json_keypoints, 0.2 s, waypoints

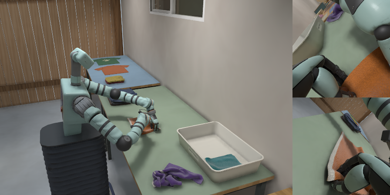R 445 -111 15, 2 8 -100, 26 96 9, 18, tips 13 27 105, 17 57 106, 3 57 106. L 556 -108 13, -2 6 -100, -26 96 6, 25, tips 14 -7 104, 18 -45 106, 4 -44 106. Base. Camera -59 -1574 939, 33 86 -38, 93 -37 -3
{"right": {"points": [442.6, -121.0, 135.0, 440.3, -129.1, 13.8, 450.1, -92.8, 17.1], "thumb": [12.8, 26.5, 104.6], "index": [17.2, 56.5, 105.7], "middle": [3.3, 57.1, 105.7]}, "left": {"points": [558.2, -115.0, 133.2, 550.6, -86.5, 14.7, 562.1, -129.7, 12.1], "thumb": [13.6, -7.5, 103.9], "index": [18.0, -45.2, 106.3], "middle": [3.6, -44.5, 105.8]}, "base": [0.0, 0.0, 0.000]}

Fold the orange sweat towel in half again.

{"right": {"points": [442.5, -121.6, 131.4, 440.3, -128.1, 10.5, 448.7, -96.8, 13.1], "thumb": [12.8, 30.5, 104.6], "index": [17.3, 55.5, 105.4], "middle": [3.3, 56.1, 105.7]}, "left": {"points": [559.3, -113.4, 129.5, 552.8, -88.9, 10.7, 562.4, -125.0, 8.6], "thumb": [12.9, -9.0, 104.0], "index": [18.0, -39.0, 104.4], "middle": [3.6, -38.4, 105.8]}}
